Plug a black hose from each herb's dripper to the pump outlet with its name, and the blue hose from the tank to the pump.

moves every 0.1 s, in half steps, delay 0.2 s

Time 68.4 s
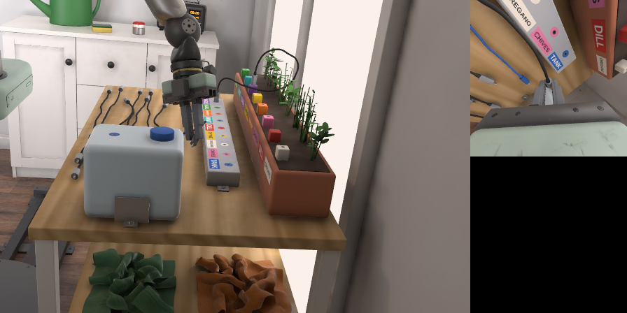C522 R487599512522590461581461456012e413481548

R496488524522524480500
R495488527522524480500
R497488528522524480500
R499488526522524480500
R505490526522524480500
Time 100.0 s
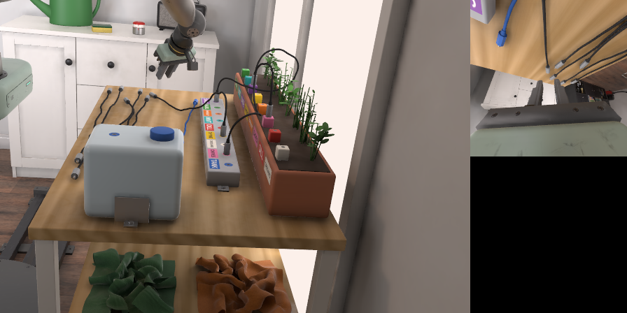C522 R452603646461575553422503438022e432505560

R495534507502502504500
R498520504
hold
hold
hold
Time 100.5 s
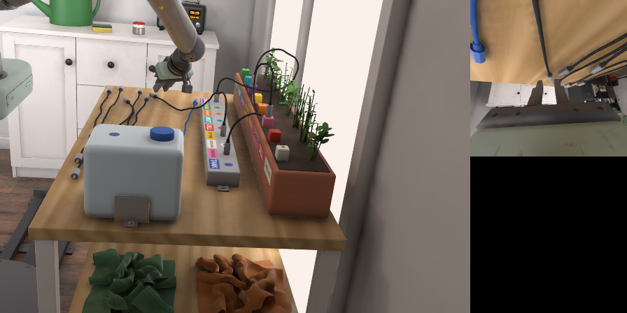C522 R451613650457570557420500440022e436513560

hold
hold
R491506509
R480512520
R475518527
R475522527
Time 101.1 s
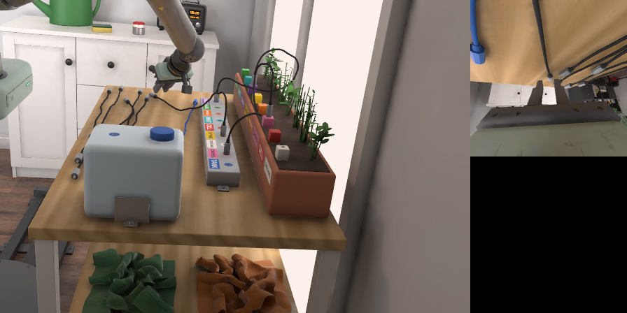C522 R449614651458570557420500441022e436514562

R482524518
R491522511
R496512502
hold
hold
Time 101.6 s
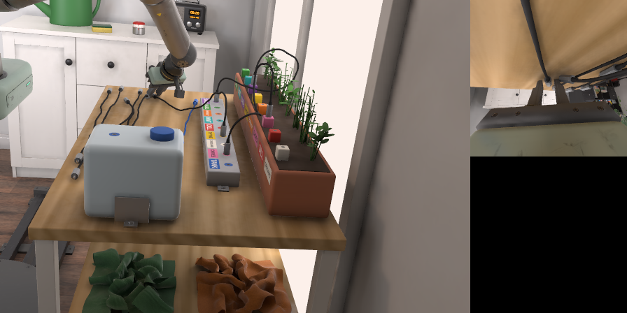C522 R445619657458570557420500441022e437517565

R500502500
hold
hold
R500500500498500500477
hold
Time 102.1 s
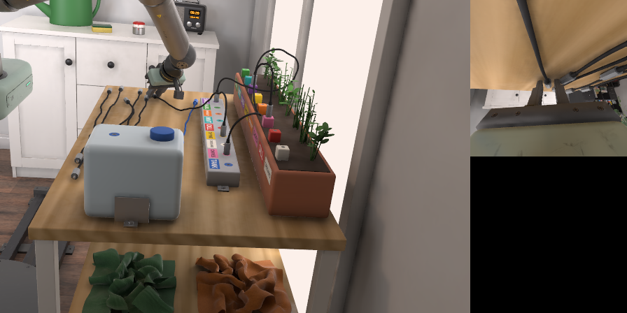C522 R445619656458570557420500441023e437517565

hold
hold
R502490498
R506474495
R513452485499498494500
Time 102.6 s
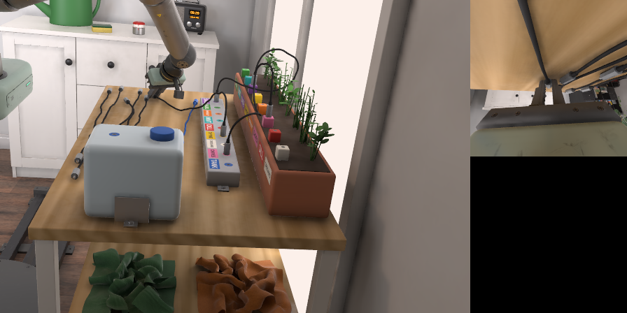C522 R445619656458571557420499441012e436516565

R521432470495492486500
R529426453492488479500
R536436442487484473500e460426484
R542450434487484471500e460434486
R543458427487484469500e459440488
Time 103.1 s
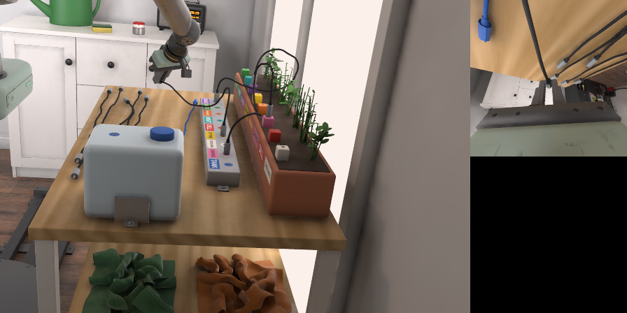C522 R451602646465580549425508434012e428499562

R541462426487482469500e457446488
R543462425485482469500e457450488
R543462427485484469500e459452488
R541462428487484469500
R541464428487484467500
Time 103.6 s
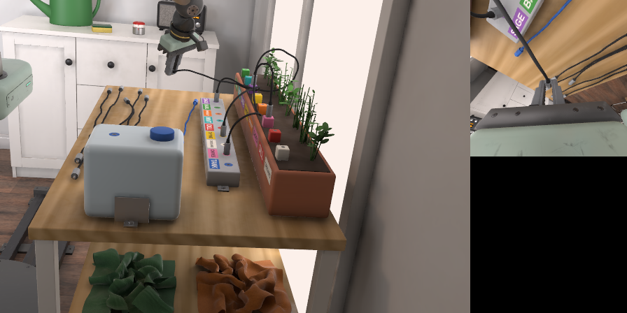C522 R463591626484593534441518421012e417484558

R541464428485484467500
R539462428485482469500
R541462428487482469500
R541464428487484469500
R539464428487484469500
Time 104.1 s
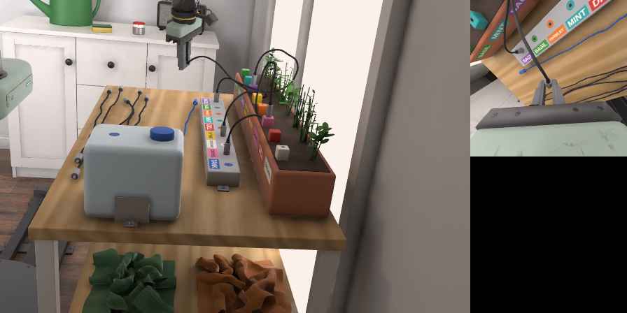C522 R474581606508597521461522411012e405474555

R539464428487484469500
R543466427487484469500
R550472437485484469500
R563478448487484467500
R575488462487484467500e510508495
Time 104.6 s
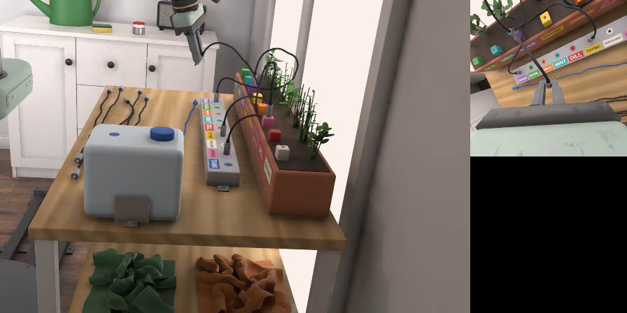C522 R487571585536593511484518403012e395468552

R582498478487484469500e527516505
R586506494487484469500
R585512506487484467500
R582520512487484469500
R574530513489486471500
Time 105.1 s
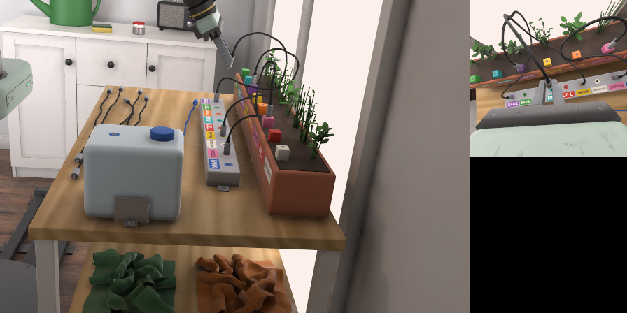C522 R508572581558581508502508400012e402472556

R559538510492488477500
R541540510495492486500
R529536505497498494500
R516526502
R508516501
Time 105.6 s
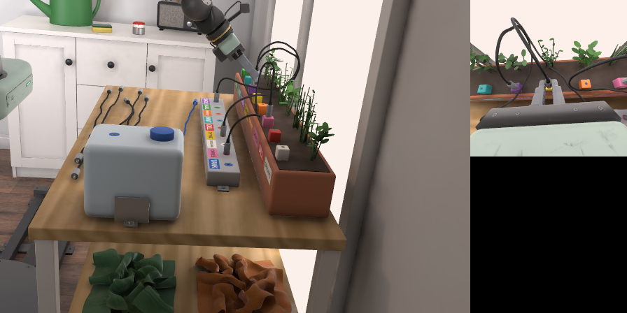C522 R522581583570571508512500401012e412481573

hold
hold
hold
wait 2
R498504500498500498500
R498508500
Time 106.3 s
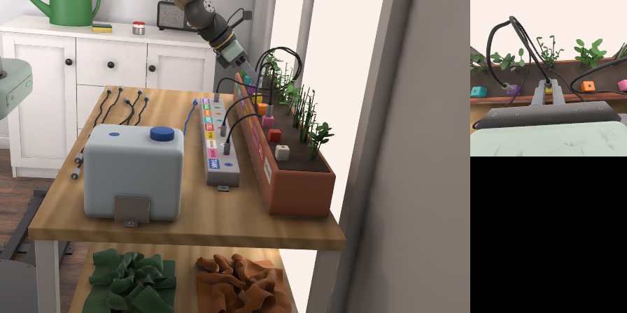C522 R523583584570570508511500401012e414483575

R500510500
R500512498
R500516500
R500518500
R500524500498500502500
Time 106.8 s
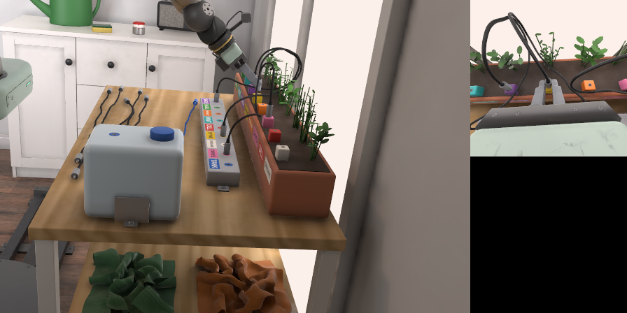C522 R523586583571570508512499401012e414484579

R500534500499500506500
R500542500499500508500
R498552500499500510500
R498558500497502512500
R498556500
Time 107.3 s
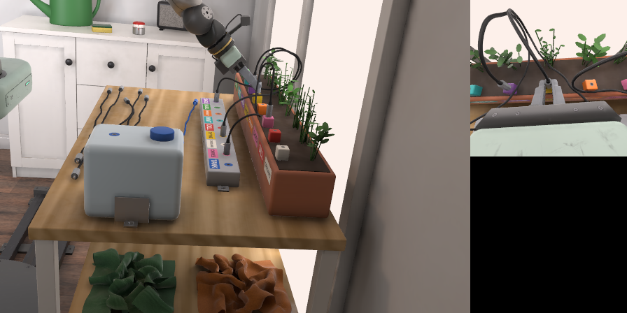C522 R523587583572569508512499401012e415485580

R498540500499500510500
R498526500499500506500
R498512500498500504500
R498502500498500502500
R498498500
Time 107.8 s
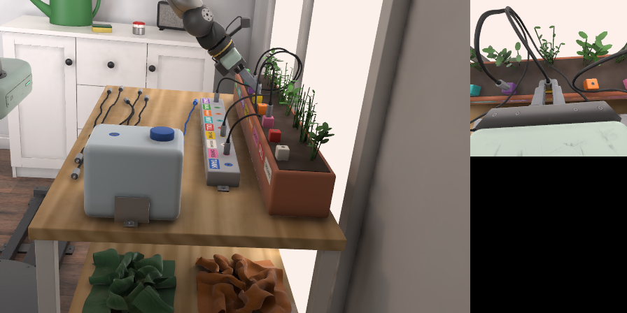C522 R523588583572569508512499401012e415486580

R498496500
R498494500500500500500
hold
hold
R498494500500500500510
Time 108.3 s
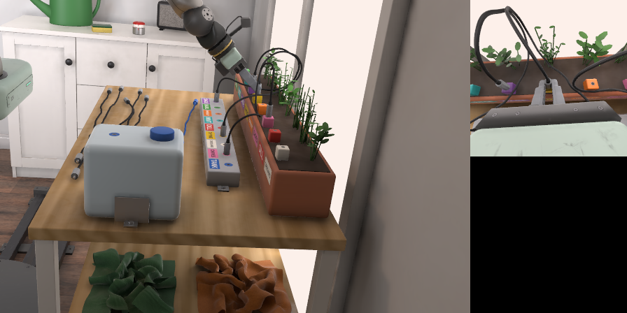C522 R523588583571570507512499401012e415485580

hold
R498496500
hold
R498500498
R488488497
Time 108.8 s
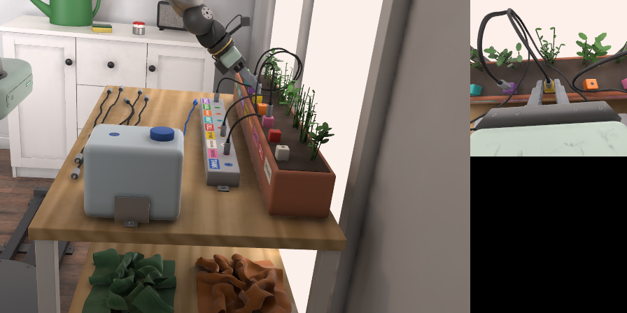C522 R523588584571570507512499401022e415485580

R472474497
R449464495505506506500
R431460495511512511500
R429468493516516517500
R435478496518520522500
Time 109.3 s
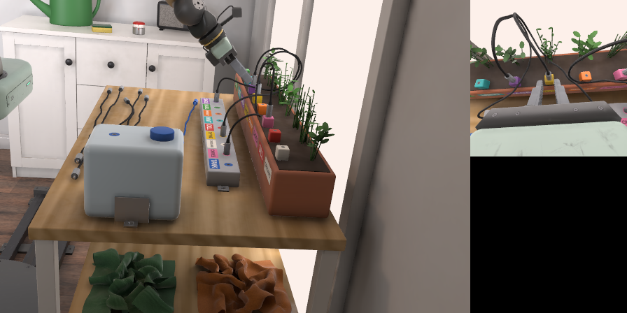C522 R512580582569572507507503400022e406476576

R440486498520522524500
R436488502520522524500
R435492510520522524500e474484444
R437500518520522524500
R442508528520522524500
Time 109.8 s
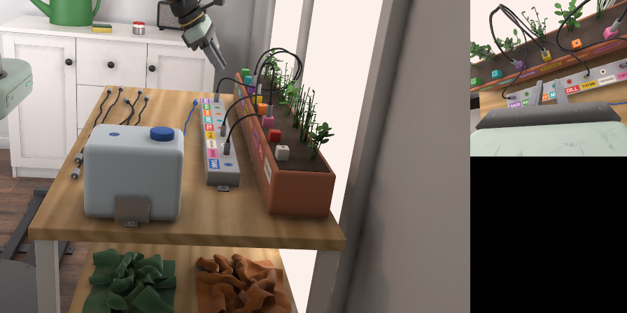C522 R493576583553585509482522404022e397468558

R447512537520522524500
R452516541520522524500
R456520541520522524500
R458522544520522524500
R458520544520522524500
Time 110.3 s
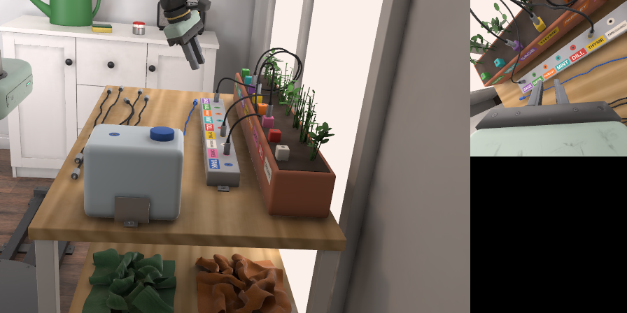C522 R480579593537591516459532415022e395467555

R458520544520522522500
R458520542520522522500
R458522544520520524500
R458520544520520524500
R458520544520522522500
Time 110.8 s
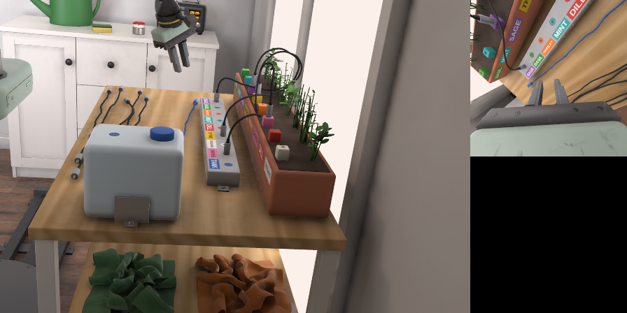C522 R469585605522594528435535432022e399470554

R458520544520522522500
R458520544520522524500
R458520542520522524500
R458520542520522522500e527524473
R460520542520522522500
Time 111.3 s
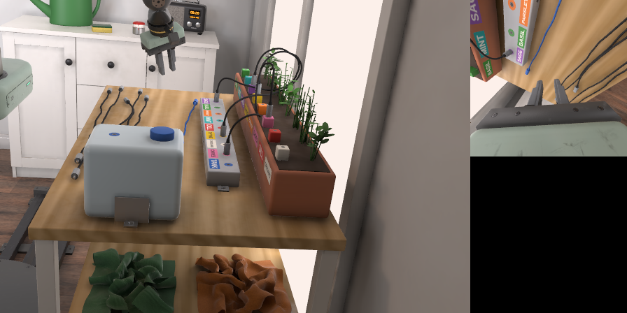C522 R457590617509590543416530455022e404473551

R460520544520522522500
R460522544520522522500
R462528542522522524500
R468534537522522524500
R473542533520522522500
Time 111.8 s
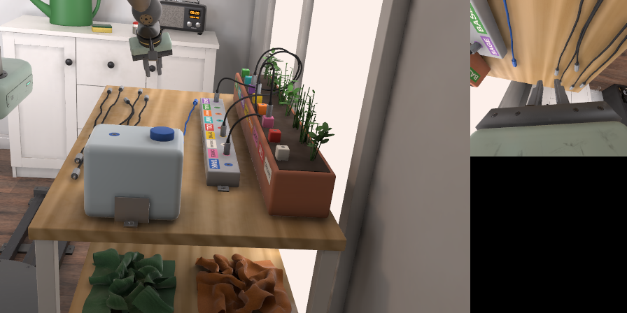C522 R447597629501581559404516479022e413483543

R481548530518522522500
R488554523516518519500
R493552515511512511500
R497538510507506505500
R499524506
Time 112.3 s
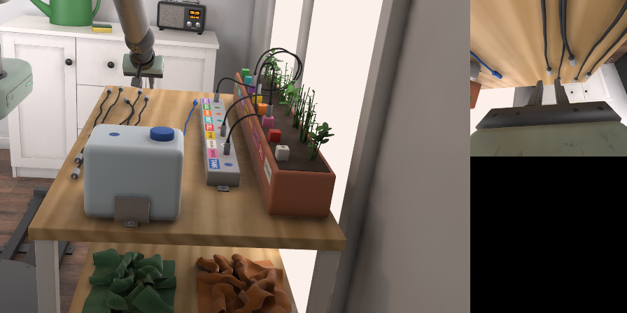C522 R442610636499571571400501498022e427505533

hold
hold
R500500500
hold
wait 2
R499504512500494500500
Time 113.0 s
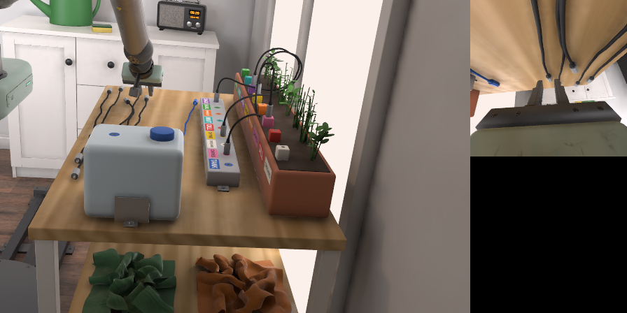C522 R442613637499570571400500499022e429509532

R499512526500490500500
R498520538498486500500
R496524541498484500500
R497524530
R499522514
